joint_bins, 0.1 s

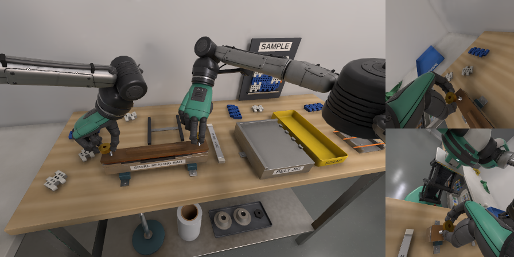R joints 103 26 -97 63 130 -104 -113, 506 -120 974, 0 0 -100, -88 47 0, 21, tips 14 29 124, 23 63 125, 6 66 125, -10 43 56, -22 42 51. L joints 121 23 -115 96 88 -103 144, 508 131 971, 1 0 -100, -22 -98 0, 21, tips 14 -28 124, 23 -63 125, 7 -65 125, -11 -43 56, -22 -42 51. Torso joints 237. Base. Head -12 31. Camera 148 -17 1299, 76 -17 -63, -20 -98 3

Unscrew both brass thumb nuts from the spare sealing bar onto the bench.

129 139 129 146 129 139 144 15 128 126 129 128 129 128 128 129 128 128 128 128 128 128 128 131 135 128 143 124 131 126 16 128 130 130 129 126 129 128 127 129 128 128 128 128 128 128 128 128 128 128 128 128
